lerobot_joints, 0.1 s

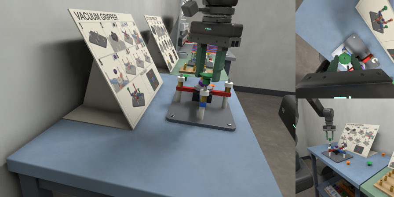R joints -34 27 100 0 53 -23, 436 179 134, 0 0 -100, 84 -54 0, 39. Torso joints 469. Camera 426 703 257, 27 -89 -36, -95 -31 5
{"j1.pos": -34.5, "j2.pos": 27.3, "j3.pos": 99.8, "j4.pos": -0.1, "j5.pos": 52.7, "j6.pos": -22.5, "grip.pos": 35, "t1.pos": 468.9}

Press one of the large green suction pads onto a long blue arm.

{"j1.pos": -34.5, "j2.pos": 28.1, "j3.pos": 100.1, "j4.pos": -0.1, "j5.pos": 51.5, "j6.pos": -22.5, "grip.pos": 30, "t1.pos": 468.9}
